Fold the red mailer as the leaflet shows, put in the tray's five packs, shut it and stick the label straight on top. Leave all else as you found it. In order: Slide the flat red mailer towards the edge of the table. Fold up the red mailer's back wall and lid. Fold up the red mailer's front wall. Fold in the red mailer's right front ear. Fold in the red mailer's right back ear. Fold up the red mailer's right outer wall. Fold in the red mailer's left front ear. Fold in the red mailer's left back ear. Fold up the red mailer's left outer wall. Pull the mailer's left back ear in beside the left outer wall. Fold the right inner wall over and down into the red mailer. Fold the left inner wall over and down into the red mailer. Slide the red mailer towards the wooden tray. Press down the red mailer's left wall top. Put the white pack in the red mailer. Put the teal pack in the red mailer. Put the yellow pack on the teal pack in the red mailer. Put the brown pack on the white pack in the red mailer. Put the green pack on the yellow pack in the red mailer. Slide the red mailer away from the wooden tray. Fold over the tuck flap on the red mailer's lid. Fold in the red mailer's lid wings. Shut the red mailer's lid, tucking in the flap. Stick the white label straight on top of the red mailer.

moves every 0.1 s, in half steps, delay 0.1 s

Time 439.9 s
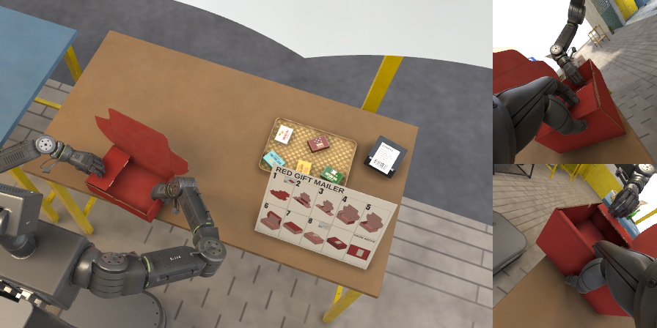C563 R441931434500600500404501529002t513530603i514546602m502544605r490543601l477544591e487867363 L382914454536593491410537524034t511485604i518439605m503437605r489442603l476440592e286873424

L507520494505500519500
L509526496507500525500
L509530496507500527500r500501500
Ri502484492r500500501 L507534494505500528500
L507538494505500526500r500501500
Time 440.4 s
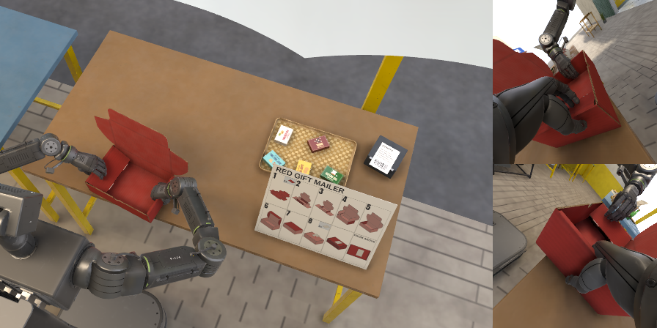C563 R441931434501600500404501529003t513530603i514546602m502544605r490543602l477544591e486867363 L382918454521598495406522525032t511484604i518441605m504439605r489441602l476440592e288871427

Rt498531483i501485492r500501500 L505538495504500524500
Rt497531483i499488494 L503536495505500519500t503491499i500501500
L501536496505500517500t503490499m500501500
Rr500497498 L499534496503500512500t503489499i500502500
Ri497489495r501496498 L499528496500500508500t503488498m500501500
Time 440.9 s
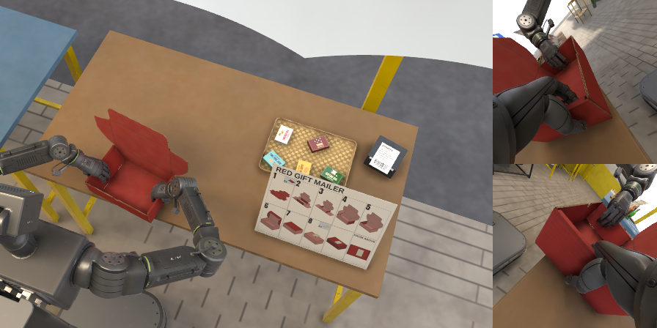C563 R441931434500600500405500530003t513530603i520547603m503544605r490544602l477544591e487867363 L382925454506600499404506526031t511484604i518441605m504440605r489440602l476440592e293872429

L499518496499500502500t503485497i500504499m500503499l500503500
Ri497488494 L497508497498500499500t503484497i500505499m500504500
Ri499486493r500498499 L497500497498500492500t503483496l501502499
L493496498497498490500t503483496i500503499r500503499l501502499
L491494498497498488500t503482496m500503499
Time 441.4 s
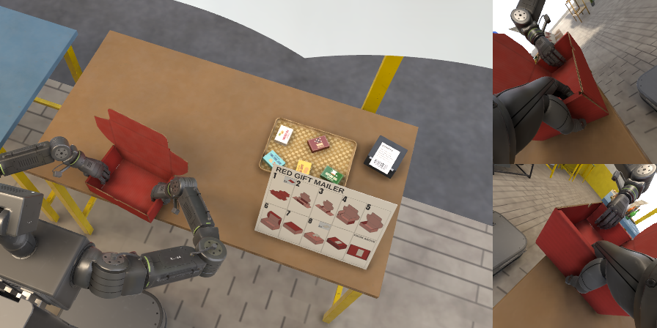C563 R441931434500600500404500529003t513529604i520547603m502543605r490542601l477544591e487867363 L382927454505600499404505527024t511481604i518446604m504442605r489440603l477441592e294873429

Ri495491495 L490494501495498487500t503481495i500505499m500505498r501504499l500502500
L492494500496500486500t503481495i499506499m500506498l499502500
Ri496489495 L492496500497500488500t503480494i499508498m500507498
Ri499486493m502485491 L494496500t503479494r500505499
L494498500499498496500t503478493i500509497l500504500
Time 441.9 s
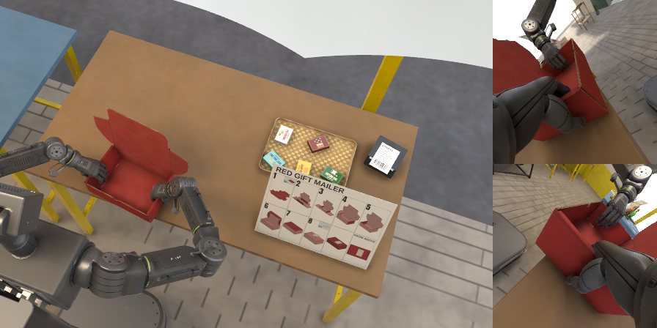C563 R441931434500600500404500529003t512530603i519547603m502544605r490543601l477544591e487867363 L381927454514599496405514527021t511478604i517446604m503443605r490440602l477440592e291873427

Rt499531484i497487494 Lt503478493i500510497m500508497
Rt498531483i494489495m501486491 L498498501t503478492r500506498
Lt503477491i499511496m500509496
Ri496486493 Lt503476491i499512496
Lt504475490
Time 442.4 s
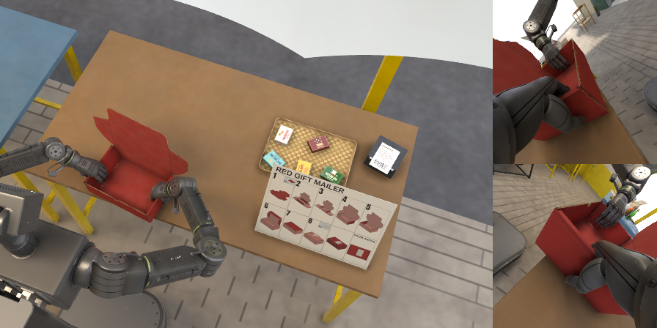C563 R441931434500600500404500529003t512530603i519548603m504545605r490543601l477544591e487867363 L380927454514599496405515526020t511477604i517446604m503443605r489440602l477440592e290873427

Rt499530484i498485492 L500498500499498498500t504474490i500512496m501509497
Lt504472489i500514495m501511497l500505499
L499498498t504471488
Lt504470487i500514495m500510496r500505499
Lt504470487l499505500
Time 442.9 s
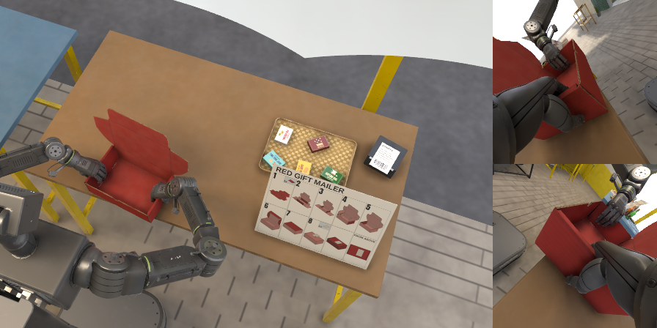C563 R441931434500600500404500530003t512530603i520547603m504544605r490543601l477544591e487867363 L380927454515599496405515526013t512474603i517450604m504447605r489443601l477442591e290873427

Lt503470486i499512495m500509496r501504499
Lt503469485i499512495r501504499
Lt503468484i499512494r500504499l500506499
Rt500531484 Lt503468483
Lt503467482i499512494r500504499
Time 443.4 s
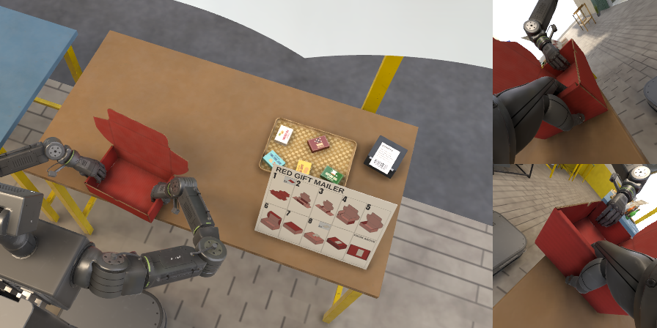C563 R441931434500600500404501530003t512529604i520547602m504544605r490543601l477544591e487867363 L380927454515599496405515526009t512473603i518453603m504449604r490446601l476443592e290873427

hold
Lt503468483
Li500511495
Lr500503500
hold
Lt501476490i500507497m500504498r500502500l501503500
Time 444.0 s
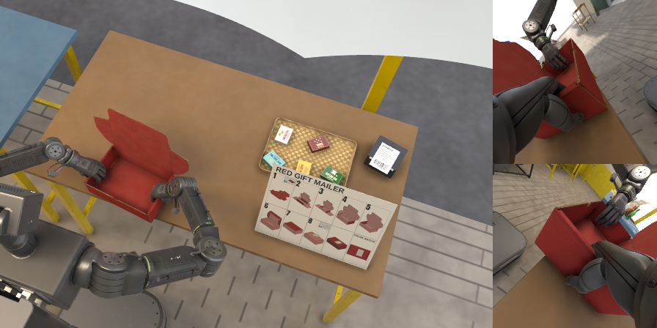C563 R441931434501600500404501530003t513529604i520546602m504544605r490542601l477544591e487867363 L380927454514599496405515527007t512472603i517454602m504451603r489447601l476444591e290873427

Lt500493498i500502499m500501499r500500499l500501500
Rt501531483i496485492m501486492r501497499 L501498496496498501500t500501500i500499500m500499500r500499499l500499500
L499496488486500508500
L497496480473500517500r500499500
L495496474467502523500r500501500e529492525
L495496472464502528500t501500501i500493503m500496502r500500501
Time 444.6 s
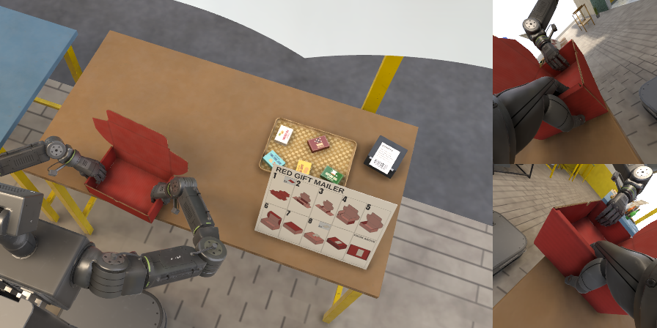C563 R441932434500600500404501530003t513529604i522546602m503543605r490542601l477544591e487867363 L380926453510599490404513526011t512476604i518453602m503450603r489446601l477443591e291873428

L495496472464504528500t501493499i500496502m500498502r500505501
L495500472465504526500t502486496i500501500m500501500r500504501
L496510478476502519500t501500500i500498500m500499500r500498501l500501500
Rt502533482i495486492m501486491 L496520486i500497501r500496500
L497530490t502502501m500498501
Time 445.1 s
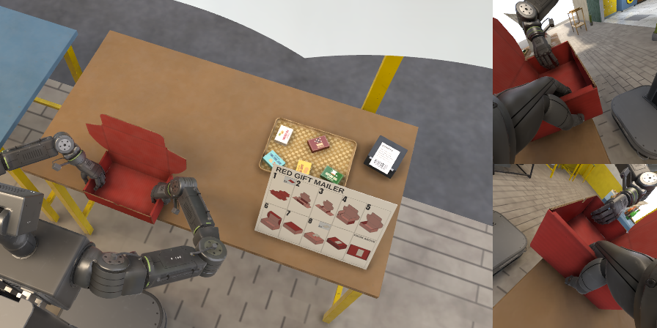C563 R441932434501600500404501529003t512528604i522545602m503543605r490543601l477544591e487867363 L378926447492594466403501526011t511473604i518450604m503448604r489449602l476443591e298872432

L494536493r500499500
Rt503533483m500487492r500496498 L493538496
L491538496
L489538497t501495499
L499500502498500501500
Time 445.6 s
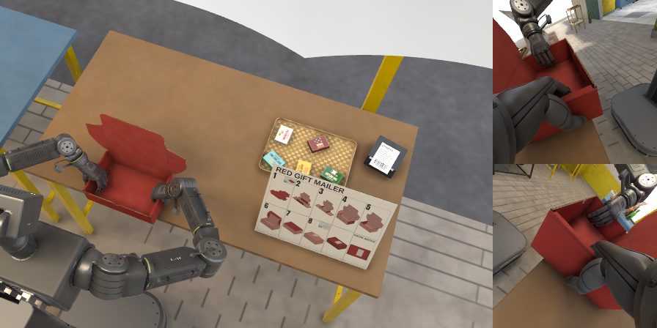C563 R441931434500600500404500529003t512529604i518545602m504544605r490543601l477544591e486867363 L379928446491595469404500527020t513479605i518447605m503446605r489446602l475444591e299872432

Lt500494499
Lt499494499
L498502499t499493499
hold
L498502499496500499500t499495498i500497500m500497500r500498500l501497500
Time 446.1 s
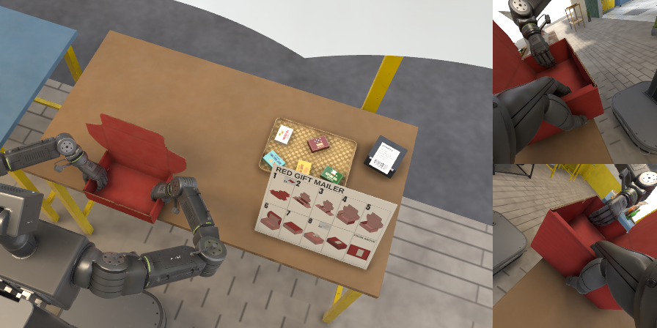C563 R441932434501600500404501529003t512528604i518545602m504544605r490543601l477544591e486867363 L379927447491595470404499527019t513478605i518447605m503446605r489446602l476444591e299872432

L499496511501510498500t499499498i500494500m500494500r500494500l501494500
Rt504533483i499487493r501495498 L500492525509520494500t500500498e519486518
L504494538518518491500
L507500544526510489500t500501500
L511508543530502488500t500503501
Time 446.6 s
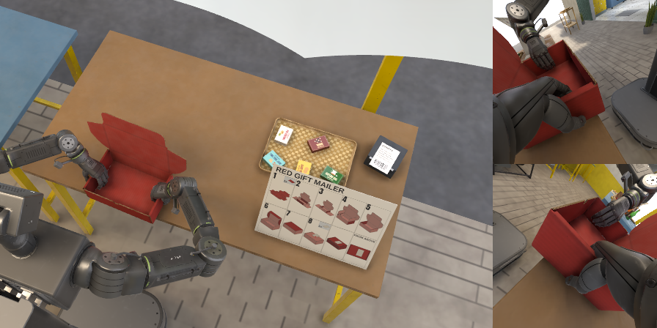C563 R441932434500600500404500529003t512529604i517545602m504544605r490543601l477544591e486867363 L379927451491596475406501535024t512478603i518441605m503441605r489440602l477439591e301871434

L512516538532500488500t500500501i500503500m500503500r500503500l500503500
L511522528528500489500t501492499i500505499m500503499
L507526519523500492500t500499500i500502500m500502500
L504518509513500495500t501491498i500505499m500503499
L501510504t500503501i500499501m500500501
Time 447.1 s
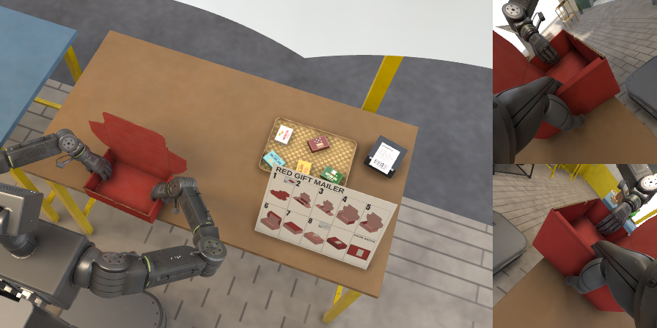C563 R441931434500600500404500529003t513529604i517545602m504544605r490543601l477544591e486867363 L382930459499600495407501537019t513475604i518444605m503443605r489443602l477441591e301871434

R500500500
L498506501i500501500m500502500r500503500l500503500
Li500506500m500506500r500505500l500505500
Lr500506500l500505500
Li500505500m500505500r500506500l500505500
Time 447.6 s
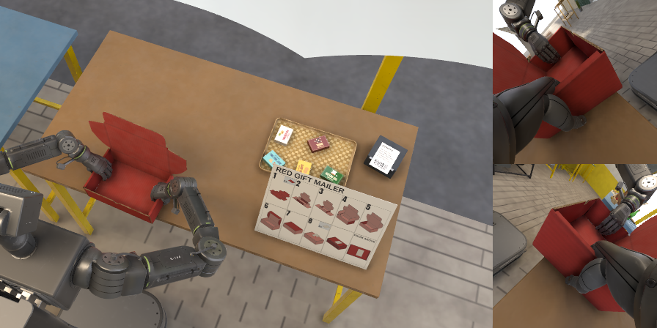C563 R441932434500600500404500529003t513529604i517546602m504544605r490543601l477544591e486867363 L382931460500600499407501537018t513478605i518447605m503446605r489445602l477444591e300872433

Rt504532483r500495497 Li500506500m500506500r500506500l500505500
Lt500498500i500503500m500501500r500501500l500505500
Lt501488497i499506497m500502498r501503499l501505500
Lt502475491i499512494m500506496r501505498l501501500
Lt504467483i499519490m500510495r501506498l501502499
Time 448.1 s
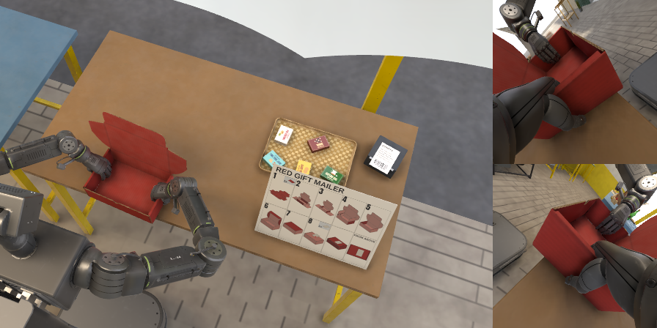C563 R441932434500600500404500529003t513529604i517546602m504544605r489543601l477544591e486867363 L383931460501600499407501537011t513474604i518452606m503450606r489450603l476451592e300872433

Lt505467481i499520490m501510495r500506497l501503499
Lt505467481i499519491m501509496r500505498l501502500
hold
Rt503524490i500489495m500490495r501496498
Rt501509497i500496498m500496498r500499499 Lr501505498l501502499
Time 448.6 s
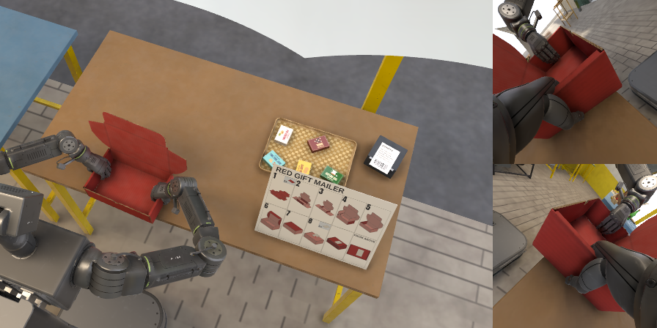C563 R441932434500600500404500529003t513529604i517546602m504544605r489543601l477544591e486867363 L383931460500600499407500537003t513470603i518455605m504453604r489453602l477452592e301872433

Rt500499500i499500500m501500500r500501500l500501500
Rt500499500i499501500m501501500r500501500l500502500
Rt500499500i500502500m500502500r500502500l500503500
Rt500498500i500502500m500502500r500502500l500503500
Rt500495500i500507501m501508500r500507500l500506500
